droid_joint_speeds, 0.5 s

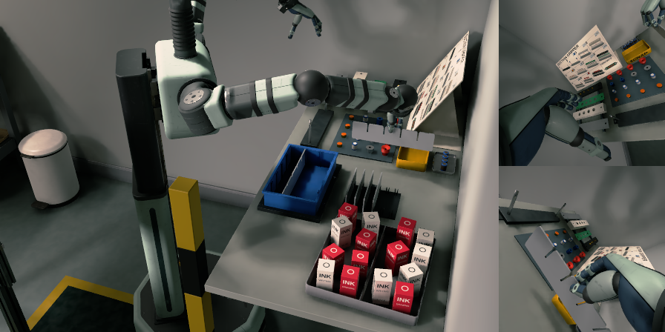R joints 111 18 28 51 -14 -53 -66, 652 -140 168, 1 8 -100, 35 93 7, 0, tips 13 33 104, 17 45 106, 3 44 104, -11 40 102. L joints 170 36 34 117 52 -19 -19, 469 227 344, 0 0 -100, -100 0 0, 81, tips 13 10 103, 18 -89 104, 3 -89 105, -11 -90 102. Torso joints 762. Base. Camera 6 -1495 1076, 12 80 -58, 98 -17 -3

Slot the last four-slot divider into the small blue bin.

[0.09, 0.03, -0.04, 0.14, 0.00, 0.07, -0.01, 1.00, 0.000, 0.000, 0.000, 0.000, 0.000, 0.000, 0.000, 0.000, 0.000, 0.000, 0.000, 0.000, 0.06, 0.03, 0.00, 0.06, 0.02, 0.00, 0.02, 0.00, 0.000, 0.000, 0.000, 0.000, 0.000, 0.000, 0.000, 0.000, 0.000, 0.000, 0.000, 0.000, 0.000, -0.073, 0.018, -0.006]
